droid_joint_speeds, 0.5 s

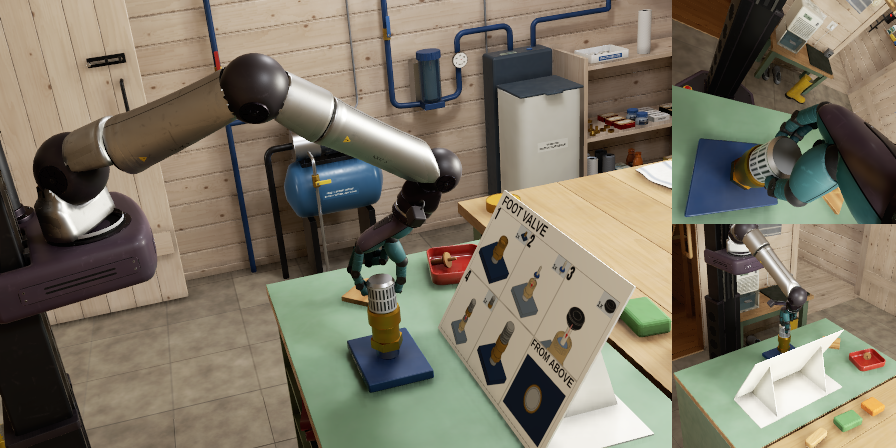R joints 38 72 35 65 -20 87 -150, 488 -150 163, 0 0 -100, -80 60 0, 42, tips 15 18 124, 24 75 126, 6 75 125, -10 40 64, -21 39 57. Torso joints 897. Camera -14 -1262 805, 33 86 -39, 91 -40 -12

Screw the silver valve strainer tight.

[0.45, -0.23, -0.03, 0.56, 0.74, -1.03, 1.10, 0.72, 0.002, 0.003, -0.001, -0.001, -0.005, -0.002, 0.001, -0.005, -0.001, 0.000, 0.000, -0.010, 0.001, 0.002, -0.007, 0.000]
